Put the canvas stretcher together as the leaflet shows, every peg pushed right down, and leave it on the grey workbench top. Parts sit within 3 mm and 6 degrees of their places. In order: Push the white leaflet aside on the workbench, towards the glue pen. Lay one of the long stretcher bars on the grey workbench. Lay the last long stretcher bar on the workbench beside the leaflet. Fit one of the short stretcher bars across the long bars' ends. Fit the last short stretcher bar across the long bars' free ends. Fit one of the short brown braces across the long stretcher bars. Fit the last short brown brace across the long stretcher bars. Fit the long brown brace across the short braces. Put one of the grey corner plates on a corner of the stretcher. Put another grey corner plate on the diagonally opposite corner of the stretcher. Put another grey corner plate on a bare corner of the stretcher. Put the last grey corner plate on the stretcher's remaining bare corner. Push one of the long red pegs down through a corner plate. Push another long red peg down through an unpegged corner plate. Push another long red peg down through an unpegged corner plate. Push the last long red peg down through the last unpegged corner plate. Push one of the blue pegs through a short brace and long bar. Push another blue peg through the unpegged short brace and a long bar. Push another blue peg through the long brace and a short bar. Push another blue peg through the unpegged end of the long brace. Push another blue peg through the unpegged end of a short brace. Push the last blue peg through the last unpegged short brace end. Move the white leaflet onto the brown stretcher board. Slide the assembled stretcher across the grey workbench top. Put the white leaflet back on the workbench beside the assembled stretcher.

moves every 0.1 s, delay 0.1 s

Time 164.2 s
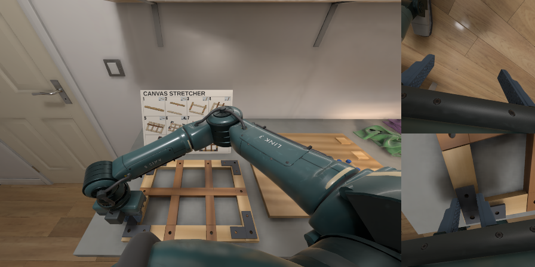C539 R448623288501600499600499499029e516553316 L413739191500600500406500465110e415609184 E480539

R500504500
R500504500
R500504500
hold
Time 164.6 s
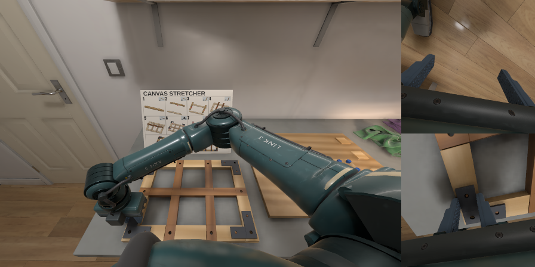C539 R448625288501600499600499499029e515554316 L413739191500600500406500465110e415609184 E480539

hold
R500501500500500500510
hold
hold
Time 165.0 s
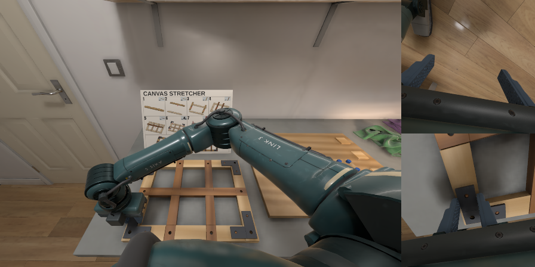C539 R448625288501600499600499499035e515554316 L413739191500600500406500465110e415609184 E480539

R500500501
R500498501
R500487501
R503475501
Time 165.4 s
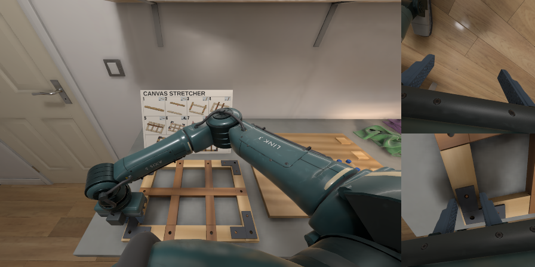C539 R448624288501600499600499499039e515554316 L413739191500600500406500465110e415609184 E480539

R516469505
R531471511
R542481515
R548490517
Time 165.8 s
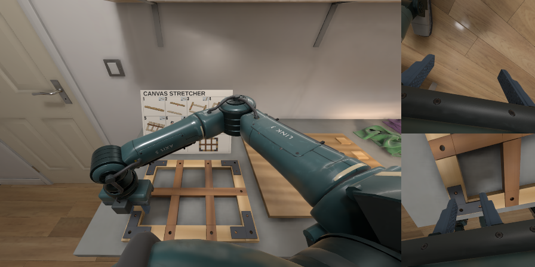C539 R457612292500600500600500499039e523547320 L413739191500600500406500465110e415609184 E480539

R549496518
R550499519
R551501518e553495505
R551501518e555493501
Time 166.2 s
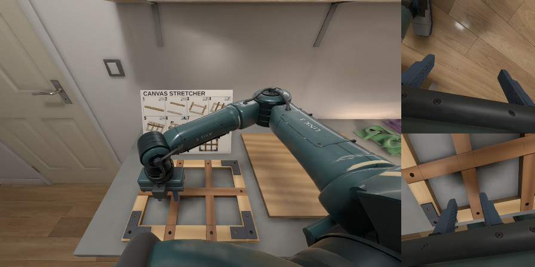C539 R478610299500600499600500499039e544545326 L413739191500600500406500465110e415609184 E480539

R551500518
R550500518
R551500518
R551500518
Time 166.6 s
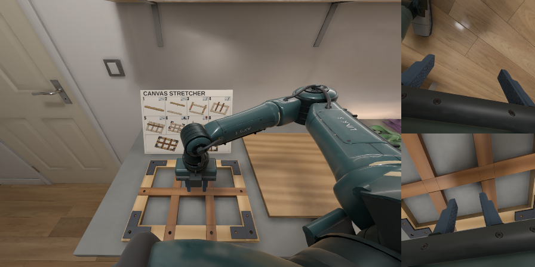C539 R500610307500600499600500499039e569542324 L413739191500600500406500465110e415609184 E480539

R551500518
R549500518
R550500518e548496470
R551500517
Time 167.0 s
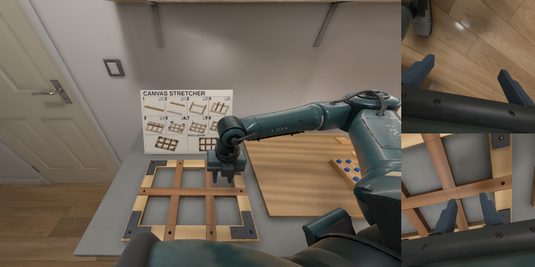C539 R522610314500600499600500499039e593542314 L413739191500600500406500465110e415609184 E480539

R552500514
R552500511
R553500507
R553500503
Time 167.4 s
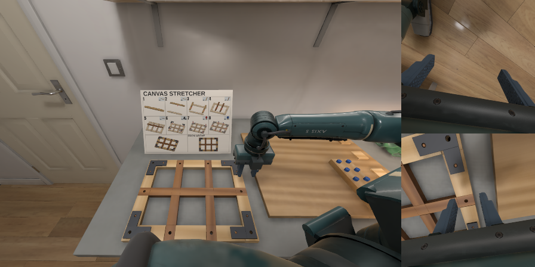C539 R544610320500600499600500499039e612542298 L413739191500600500406500465110e415609185 E480539

R553500499
R552500495
R552500491
R552500489e515504446
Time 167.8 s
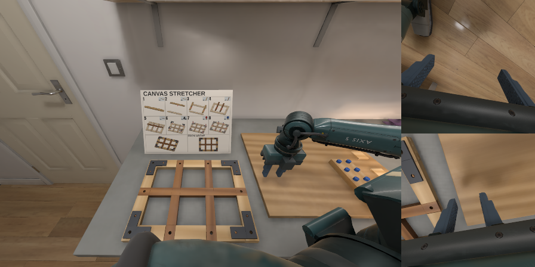C539 R567610318500600499600500499039e624543276 L413739191500600500406500465110e415609184 E480539

R552500488e511506447
R552500487e507505449
R552500486e503503452
R551500487e500501458
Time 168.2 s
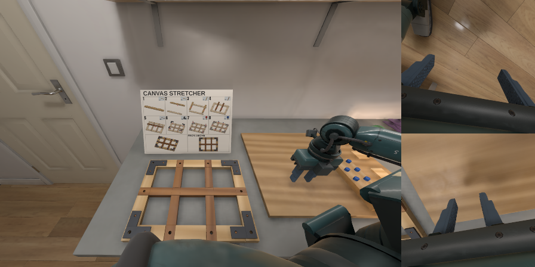C539 R589610313500600499600500499039e629544253 L413739191500600500406500465110e415609184 E480539

R551500487e498500464
R551500487e496500469
R552500487e496500472
R552499488e496500478
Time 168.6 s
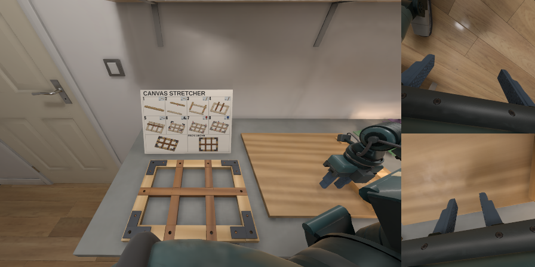C539 R611610307499600499600501499039e628545237 L413739191500600500406500465110e415609184 E480539

R552500487e496500482
R551500487e497499487
R547500488e497500490
R543500489e499500496
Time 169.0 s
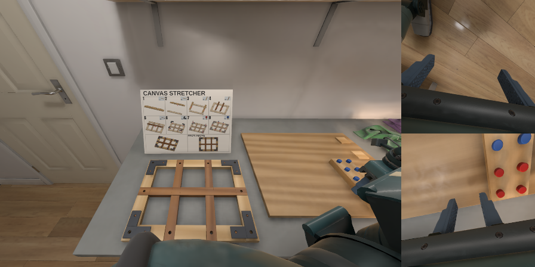C539 R633609302499600499600501499039e627544228 L413739191500600500406500465110e415609184 E480539

R533501492e499501497
R521502495
R511501498
hold
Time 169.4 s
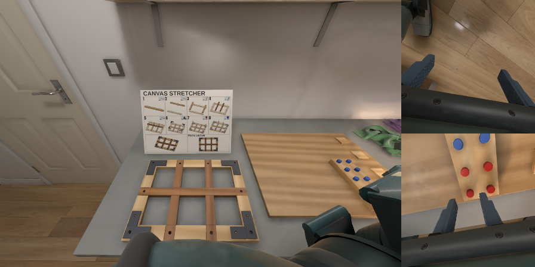C539 R646610298500600499600500499039e626545227 L413739191500600500406500465110e415609184 E480539

R500500500
hold
R500501500500500500491
R500508500
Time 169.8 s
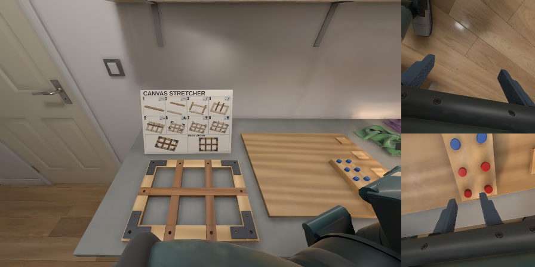C539 R646610298500600499600500499039e626545227 L413739191500600500406500465110e415609184 E480539

R499515501
R500517501
R500516500
R500510499
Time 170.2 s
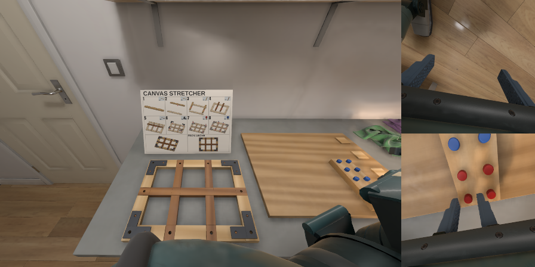C539 R646616298500600499600500499030e626546228 L413739191500600500406500465110e415609184 E480539

hold
R500500500
hold
R500500500500500500470
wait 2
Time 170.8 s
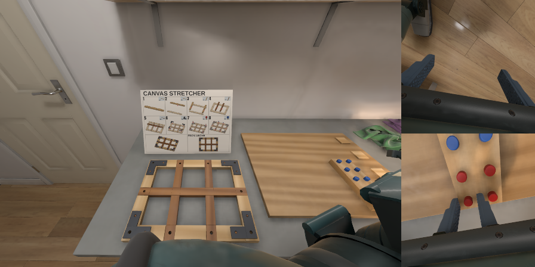C539 R646618298500600499600500499026e627546228 L413739191500600500406500465110e415609184 E480539

hold
hold
hold
R500498500
R500487500e499501497
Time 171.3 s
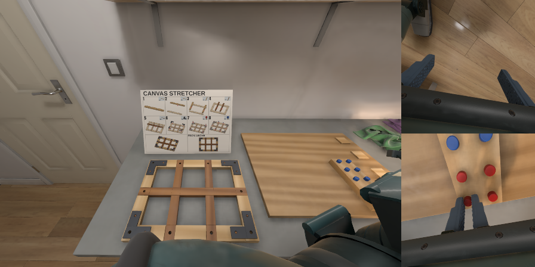C539 R646618298500600499600500499013e627546228 L413739191500600500406500465110e415609184 E480539

R497475501
R480474505
R461479509
R451488512e501500504
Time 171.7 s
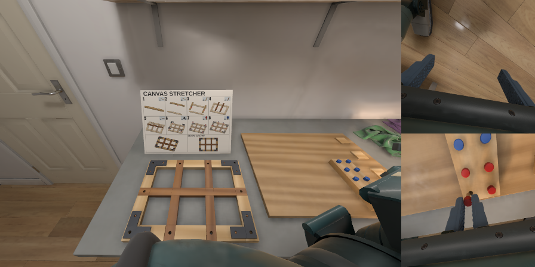C539 R643610299500600500600500499013e626545227 L413739191500600500406500465110e415609185 E480539

R449495513
R447499513
R447500513e504501521
R447501513e505501523
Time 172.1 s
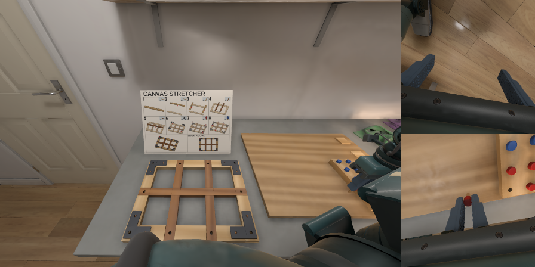C539 R621607305500600499600500499013e627544231 L413739191500600500406500465110e415609185 E480539

R447500513e504501529
R446500513e504499534
R447500513e502499540
R447501513e499499545
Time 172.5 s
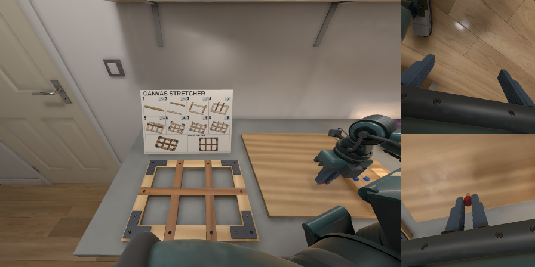C539 R598606310500600499600500499013e629544243 L413739191500600500406500466110e415609184 E480539

R447500513e496499549
R446500513e492498553
R447500512
R447500511
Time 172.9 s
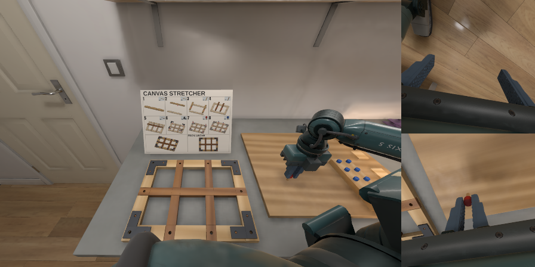C539 R575607316501600499600499499013e628543264 L413739191500600500406500465110e415609184 E480539

R446500509
R445500505
R446500500
R445500495e465497547
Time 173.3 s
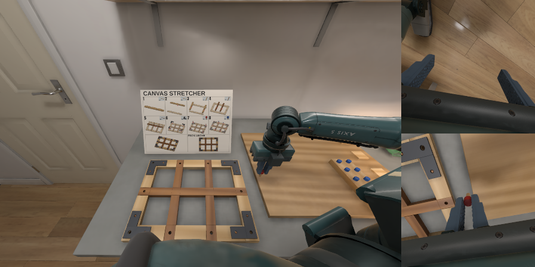C539 R552607320501600499600499499013e619542288 L413739191500600500406500465110e415609184 E480539

R446500490e461495543
R448500485
R449500480
R449500478
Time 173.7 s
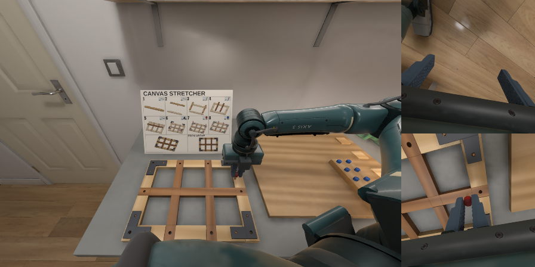C539 R529607316501600499600499499013e602541308 L413739191500600500406500465110e415609184 E480539

R450500477
R451500478e446499525
R451500478
R450500477
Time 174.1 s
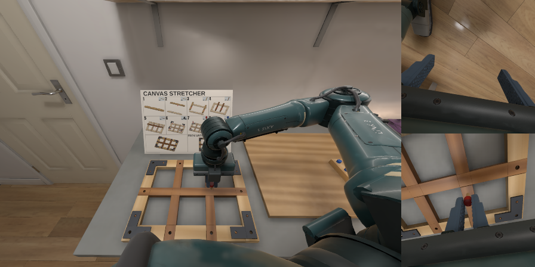C539 R507607306501600499600499499013e579542321 L413739191500600500406500465110e415609184 E480539

R450500477
R450500477
R451500477
R450500477e443500496
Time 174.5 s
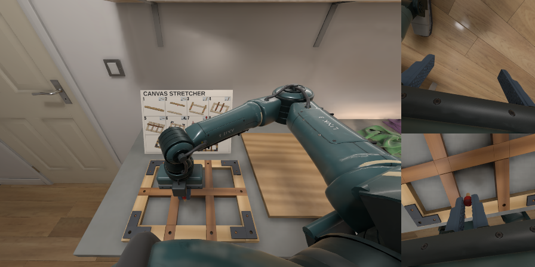C539 R485607297501600499600499499013e553543326 L413739191500600500406500465110e415609184 E480539

R450500478
R451501478
R451504477
R455509480
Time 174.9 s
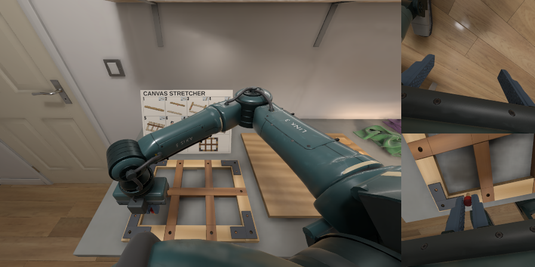C539 R466607288501600499600499499013e529544323 L413739191500600500406500465110e415609184 E480539

R463515484
R478520490
R492520496
R499514500
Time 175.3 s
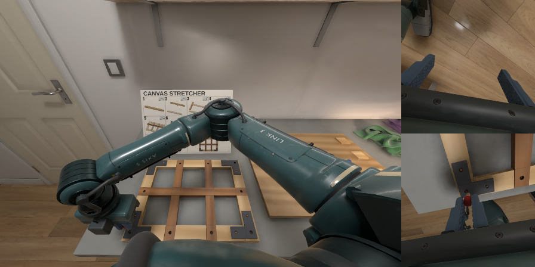C539 R448613280501600499600499499013e513548316 L413739191500600500406500465110e415609184 E480539

R500505501
hold
hold
hold
hold
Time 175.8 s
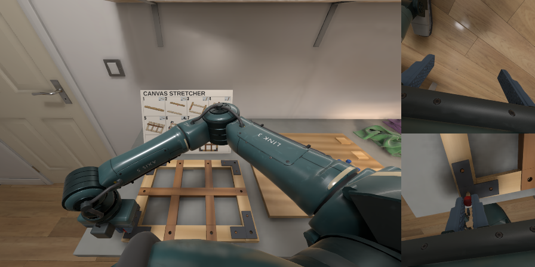C539 R448617280501600499600499499013e513550315 L413739191500600500406500465110e415609184 E480539

R500498500500493500500
R500497500500486500500
R500497500500482500500
R500497500500482500500
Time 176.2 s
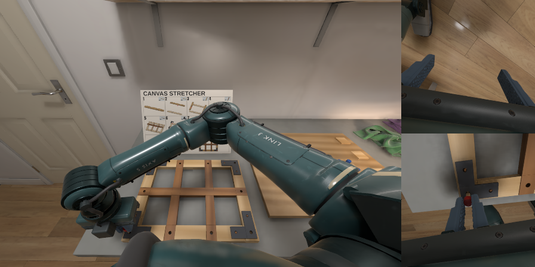C539 R448616280501600499599499513013e513549315 L413739191500600500406500465110e415609184 E480539

R500497500500483500500
R500497500500483500500
R500497500500483500500
R500497500500483500500
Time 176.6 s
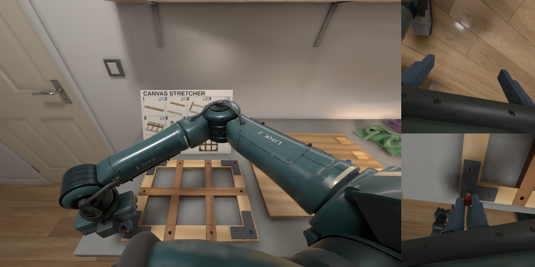C539 R448615280501600499593500538013e513548315 L413739191500600500406500465110e415609184 E480539

R500497500500483500500
R500498500500482500500
R500498500500482500500
R500497500500483500500
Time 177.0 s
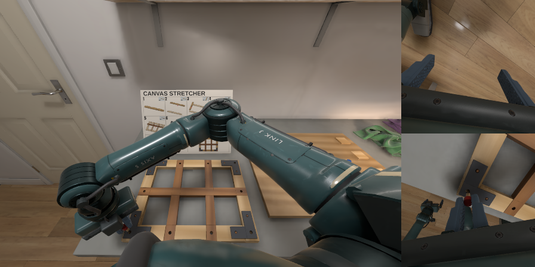C539 R448613280501600500579500561013e513547315 L413739191500600500406500465110e415609184 E480539

R500497500500483500500
R500497500500483500500
R500497500500483500500
R500497500500484500500
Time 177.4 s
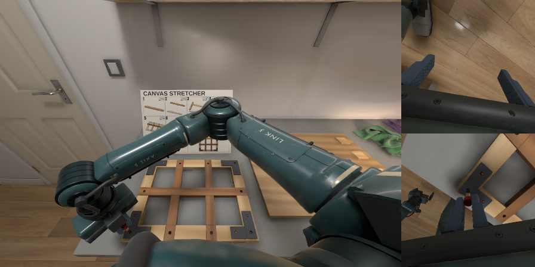C539 R448612280501600500561500579013e513546315 L413739191500600500406500465110e415609184 E480539

R500498500500490500500
hold
hold
R500505500499500499500
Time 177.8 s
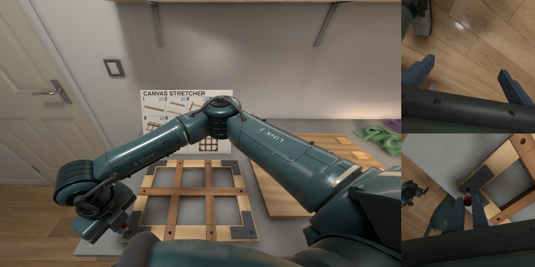C539 R448612280501600500551500586013e513546316 L413739191500600500406500465110e415609184 E480539

R501510500499500498500
R500512500
R500510500
hold
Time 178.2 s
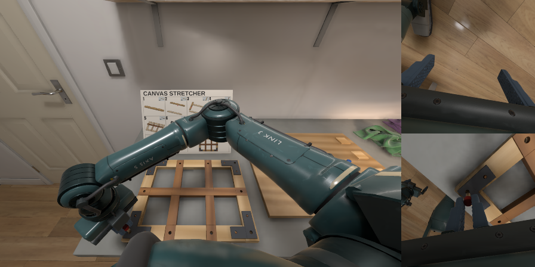C539 R448615280503600499551500586013e512547315 L413739191500600500406500465110e415609184 E480539

R500501500
hold
R500500500499500500500
hold
hold
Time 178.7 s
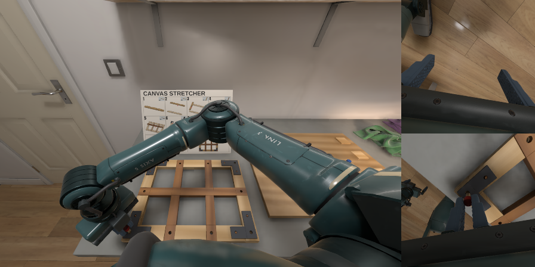C539 R448616280502600498551500586013e512548315 L413739191500600500406500465110e415609184 E480539

R499502500
R499504500
R500505500
R500505500
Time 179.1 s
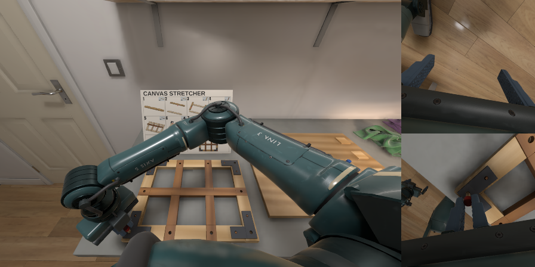C539 R448617280503600498551501586013e512549315 L413739191500600500406500465110e415609184 E480539

R500507500
R500509500
R500512500
R500513500
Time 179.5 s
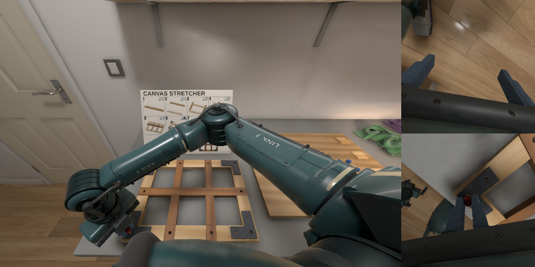C539 R448619280503600498551501586013e512550315 L413739191500600500406500465110e415609184 E480539

R500508499
R500503500
R500502500
hold
R500502500500500500517
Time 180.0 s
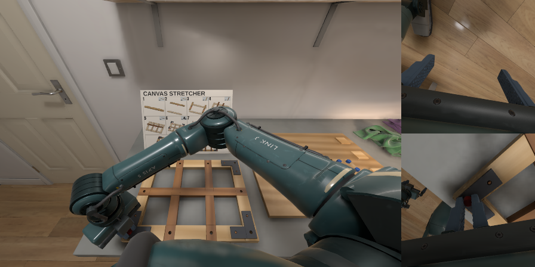C539 R448623280502600498551500586013e512552314 L413739191500600500406500465110e415609184 E480539

hold
hold
hold
R500498500
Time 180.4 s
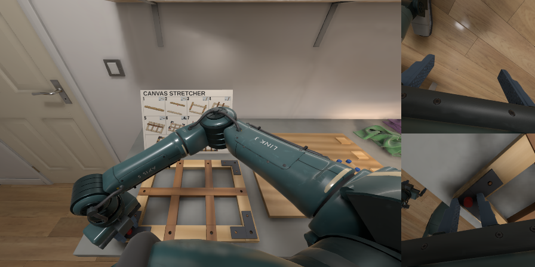C539 R448623280502600498551500586030e512552314 L413739191500600500406500465110e415609184 E480539

R501487500
R504475502
R517471508
R531475515
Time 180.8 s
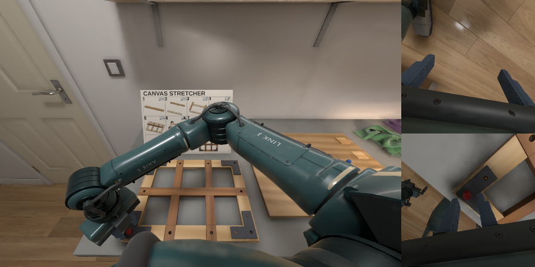C539 R449617281502600498551501586030e513549315 L413739191500600500406500465110e415609184 E480539

R542483520
R547492522
R549497523
R548500523
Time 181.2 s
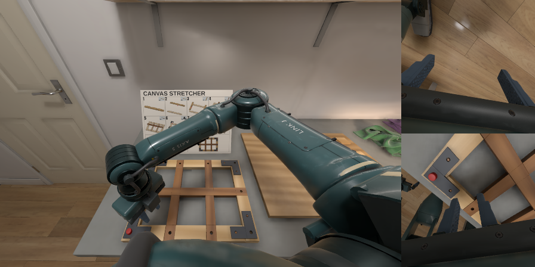C539 R467610289502600498551501586030e530544323 L413739191500600500406500465110e415609184 E480539

R548500523
R549500523
R550500523
R549501523e557494494
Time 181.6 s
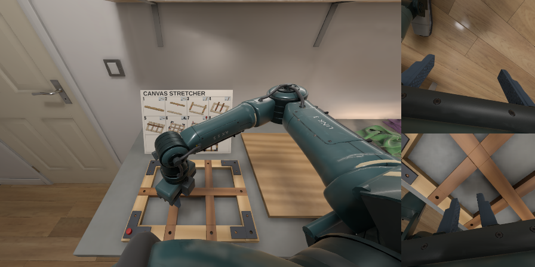C539 R488610299502600498551501586030e553543326 L413739191500600500406500465110e415609184 E480539

R548501522
R548500522
R548500523
R549500523
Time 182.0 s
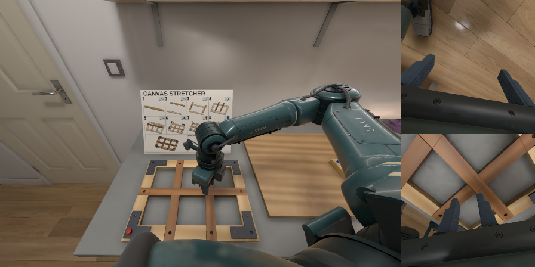C539 R509610308502600498551501586030e578541321 L413739191500600500406500465110e415609184 E480539

R549500521
R549500520
R550500518501500500500
R552500514502500501500
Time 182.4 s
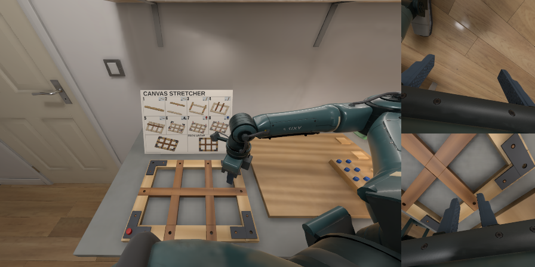C539 R531610317502600498551501586030e600541309 L413739191500600500406500465110e415609184 E480539

R552500509
R552500505
R553500502
R554500498
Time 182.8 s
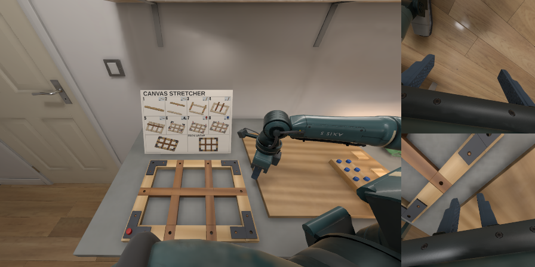C539 R553610320500600499551501586030e617542290 L413739191500600500406500465110e415609184 E480539

R554500495
R552500494e516506449
R552500494e511509452
R552500493e508506455
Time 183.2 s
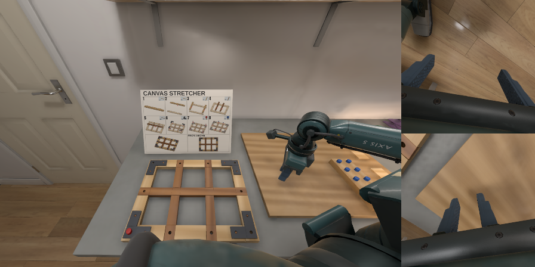C539 R576610318500600499551501586030e627543267 L413739191500600500406500465110e415609184 E480539

R554500493e505502458
R553500493e502502463
R553500493e500502468
R553500494e499501474
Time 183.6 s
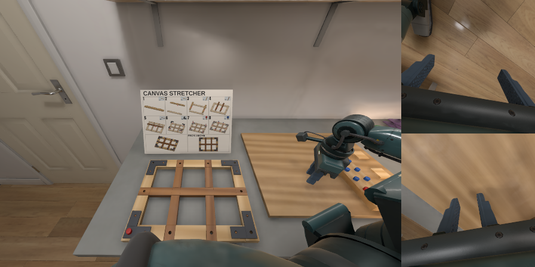C539 R599610315500600499551501586030e629546249 L413739191500600500406500465110e415609184 E480539

R553500494e498501480
R553500493e498502484
R552500493e498502487
R553500493e499500491
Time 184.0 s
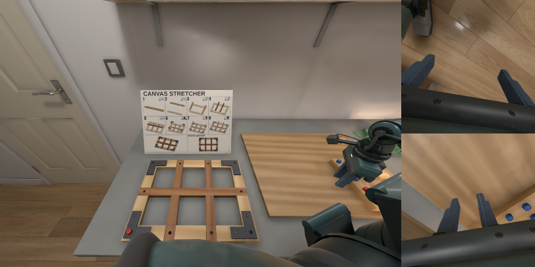C539 R622610312500600499551501586030e629546239 L413739191500600500406500465110e415609185 E480539

R549500494e500498497
R543500495
R533501496
R523502497e500502502
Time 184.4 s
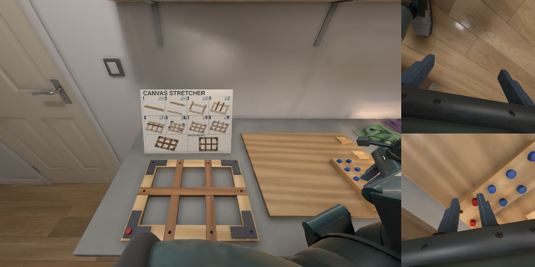C539 R642610309500600500551501586030e628546236 L413739191500600500406500465110e415609183 E480539

R512502499
hold
hold
hold
